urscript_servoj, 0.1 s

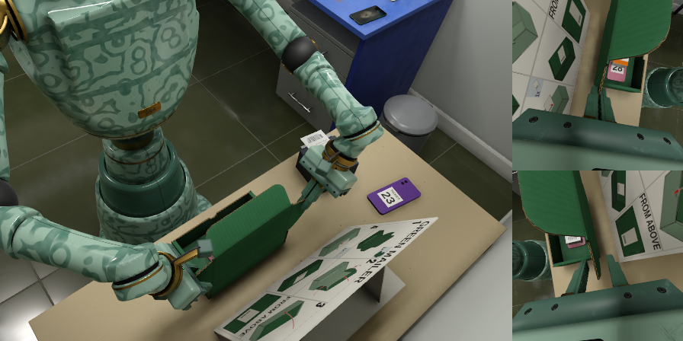R joints 57 29 -49 75 108 -98 -27, 545 -137 964, 1 50 -87, 100 -1 1, 34. L joints 51 23 -34 74 105 -112 -25, 542 143 965, -1 -50 -87, -100 1 1, 2. Torso joints 399. Base. Camera 820 -301 1761, -41 42 -81, 63 77 8
servoj([0.9875, 0.4978, -0.8549, 1.3105, 1.8807, -1.7190, -0.4793]) # right
rq_move(175) # right
servoj([0.8838, 0.3938, -0.6003, 1.2973, 1.8242, -1.9612, -0.4415]) # left
rq_move(250) # left
set_torso([0.399])
set_base([0.000, 0.000, 0.0000])

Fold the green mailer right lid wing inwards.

servoj([0.9900, 0.4965, -0.8552, 1.3062, 1.8840, -1.7222, -0.4791]) # right
rq_move(253) # right
servoj([0.8845, 0.3939, -0.5999, 1.2961, 1.8266, -1.9623, -0.4415]) # left
rq_move(255) # left
